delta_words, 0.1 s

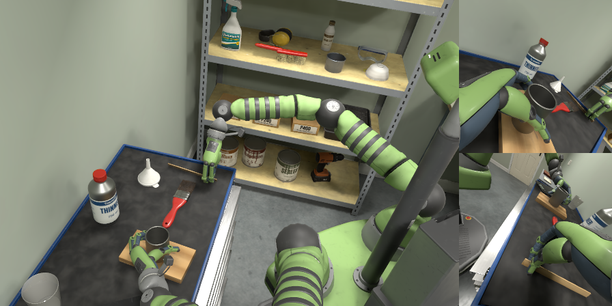R 22 1009 1041, -1 100 -3, -35 -3 -94, 6, tips 14 27 146, 23 48 144, 6 48 144. L -116 959 704, 32 47 82, 91 8 -40, 76, tips 15 7 144, 23 -82 144, 6 -85 144. Camera 1025, 6 65 76, 100 -9 0

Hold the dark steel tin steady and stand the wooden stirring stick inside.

R away 1 close 5t501505500i500498499m500499499 L right 0 close 15t500494502i499506499m500503500
